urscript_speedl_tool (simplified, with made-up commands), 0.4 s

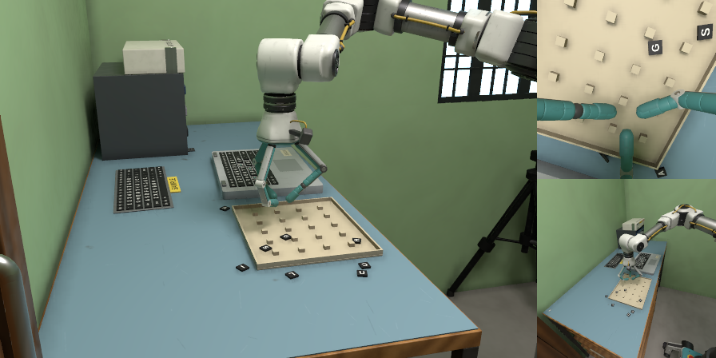R 19 391 938, 0 100 0, -100 0 -6, 24, tips 0 -19 168, 16 9 168, -16 9 168. Base. Camera 415, 0 33 95, 100 0 0

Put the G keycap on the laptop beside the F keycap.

speedl(in_tool([0.147, -0.005, 0.040, 0.00, 0.01, -0.87]), a=5)
rq_move(219)
set_thumb([0.000, 0.000, 0.000])
set_index([0.000, 0.000, 0.000])
set_middle([0.000, 0.000, 0.000])
set_base([0.000, 0.000, 0.000])
